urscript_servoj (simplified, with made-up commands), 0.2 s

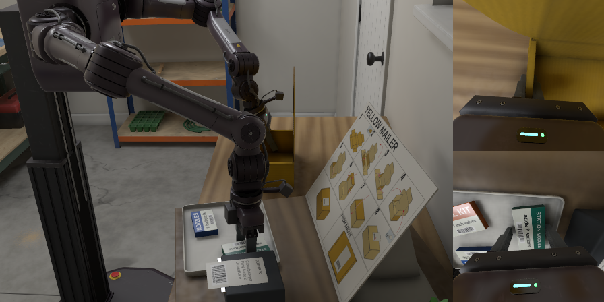R joints 88 47 -122 63 -62 14 -92, 532 -422 32, -5 -1 -100, 36 -93 0, 70. L joints 80 28 -111 85 -50 -28 -37, 575 113 29, 42 1 -91, -1 -100 -1, 10. Torso joints 831. Base. Camera 640 -1331 728, -14 89 -44, 99 12 -5
right: servoj([1.5378, 0.8180, -2.1311, 1.0912, -1.0817, 0.2370, -1.6022])
right: rq_move(94)
left: servoj([1.3985, 0.4813, -1.9294, 1.4904, -0.8719, -0.4881, -0.6477])
left: rq_move(233)
set_torso([0.831])
set_base([0.000, 0.000, 0.0000])

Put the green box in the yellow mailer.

right: servoj([1.5262, 0.8131, -2.1306, 1.0840, -1.0713, 0.2360, -1.6010])
left: servoj([1.3941, 0.4767, -1.9374, 1.4930, -0.8592, -0.5179, -0.6422])
left: rq_move(235)
set_base([0.000, 0.000, -0.0004])
